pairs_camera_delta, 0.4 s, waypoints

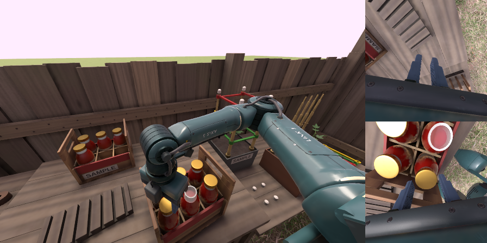R -45 223 341, 1 86 50, 85 26 -46, 51. L -429 179 252, 0 87 50, -34 47 -82, 20. Base. Camera 562, 0 -87 -50

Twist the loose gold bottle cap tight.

R: position x=+0 y=+15 z=+9 grip=-1 | L: position x=+0 y=+0 z=+0 | base forward=+0 left=+0 turn_left=+0.0
